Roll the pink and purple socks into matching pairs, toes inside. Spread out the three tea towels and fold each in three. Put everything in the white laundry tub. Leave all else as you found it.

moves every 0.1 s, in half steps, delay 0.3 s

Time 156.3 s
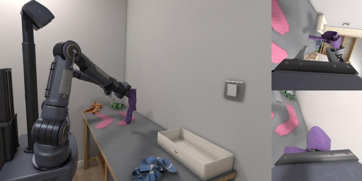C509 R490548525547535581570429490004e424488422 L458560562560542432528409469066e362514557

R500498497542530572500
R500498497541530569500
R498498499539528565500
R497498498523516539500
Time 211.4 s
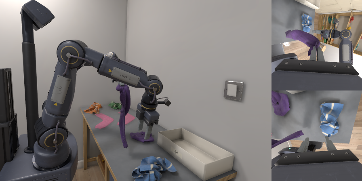C509 R509575414489597523544525414055e442492391 L481531454534564431529423443003e390496528

L506542544
L508540550
L506540554
L504540552e503518530
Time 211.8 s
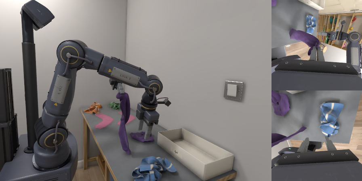C509 R509575414489597523544525414055e442492391 L482542461534564431529423443003e389498531

L502540548
R497500500 L500540544500498500500
R494500501 L500540542500496500500
R493502500 L498542543500494500500
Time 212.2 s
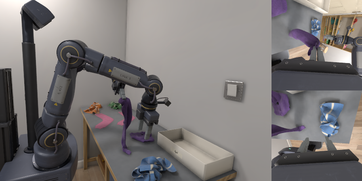C509 R509575414489597523544525414055e442492391 L483551472534564431529423443003e390501537

R492502501 L497542545500494500500
R492504501 L496542546501494498500
R490504503 L494540543501496498500
R490504503 L492540541500496500500
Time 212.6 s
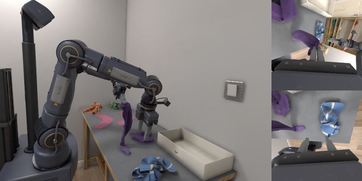C509 R508576414489597523544525414055e442492390 L484560482536564432531423444003e389503541

R489504505 L488542541500494500500
R489506505500502500500 L485542541500494500500
R488506506500504500500 L482540539500494500500
R487506508500506500500 L479540536500494500500
